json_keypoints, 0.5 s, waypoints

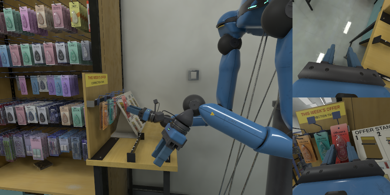R 621 -179 211, 95 -3 31, -4 -100 0, 36. L 429 195 117, 55 14 -82, 24 -97 0, 40. Base. Camera 384 719 410, 15 -98 -14, -99 -15 -2
{"right": {"points": [507.2, -175.3, 173.2, 622.3, -151.4, 210.4, 620.1, -207.5, 210.6]}, "left": {"points": [363.0, 178.9, 216.1, 436.5, 166.2, 117.4, 422.1, 224.5, 117.5]}, "base": [0.0, 0.0, 0.000]}

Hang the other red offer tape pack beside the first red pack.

{"right": {"points": [520.2, -175.8, 167.2, 633.9, -169.5, 206.3, 633.2, -189.8, 206.4]}, "left": {"points": [363.0, 178.9, 216.1, 436.5, 166.2, 117.4, 422.2, 224.5, 117.4]}}
